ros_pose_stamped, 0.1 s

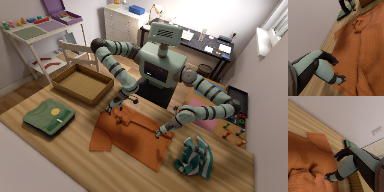R 511 -60 101, -1 0 -100, 84 -55 0, 54, tips 13 7 105, 17 75 105, 4 72 105. L 478 242 79, -1 0 -100, -82 57 0, 43, tips 13 -12 105, 18 -67 105, 4 -69 105. Base. Camera 873 245 794, -62 -24 -75, -49 86 12
right_pose: {position: {x: 0.5114, y: -0.0601, z: 0.1012}, orientation: {x: -0.879, y: -0.477, z: 0.003, w: 0.000}}
right_gripper: {position: 0.0538}
right_thumb: {thumb_x: 0.0128, thumb_y: 0.0072, thumb_z: 0.1049}
right_index: {index_x: 0.0174, index_y: 0.0750, index_z: 0.1054}
right_middle: {middle_x: 0.0036, middle_y: 0.0721, middle_z: 0.1054}
left_pose: {position: {x: 0.4776, y: 0.2419, z: 0.0793}, orientation: {x: 0.466, y: -0.885, z: 0.000, w: 0.005}}
left_gripper: {position: 0.0432}
left_thumb: {thumb_x: 0.0129, thumb_y: -0.0122, thumb_z: 0.1045}
left_index: {index_x: 0.0178, index_y: -0.0671, index_z: 0.1054}
left_middle: {middle_x: 0.0039, middle_y: -0.0688, middle_z: 0.1052}
base: {forward: 0.0000, left: 0.0000, turn_left: 0.000}

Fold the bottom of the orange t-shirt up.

right_pose: {position: {x: 0.5436, y: -0.0617, z: 0.1026}, orientation: {x: -0.844, y: -0.537, z: 0.001, w: 0.003}}
right_gripper: {position: 0.0499}
right_thumb: {thumb_x: 0.0128, thumb_y: 0.0092, thumb_z: 0.1049}
right_index: {index_x: 0.0174, index_y: 0.0710, index_z: 0.1054}
right_middle: {middle_x: 0.0036, middle_y: 0.0691, middle_z: 0.1054}
left_pose: {position: {x: 0.4993, y: 0.2500, z: 0.0815}, orientation: {x: 0.508, y: -0.861, z: -0.001, w: -0.001}}
left_gripper: {position: 0.0415}
left_thumb: {thumb_x: 0.0119, thumb_y: -0.0122, thumb_z: 0.1045}
left_index: {index_x: 0.0178, index_y: -0.0653, index_z: 0.1054}
left_middle: {middle_x: 0.0039, middle_y: -0.0668, middle_z: 0.1052}
base: {forward: -0.0001, left: 0.0000, turn_left: 0.000}
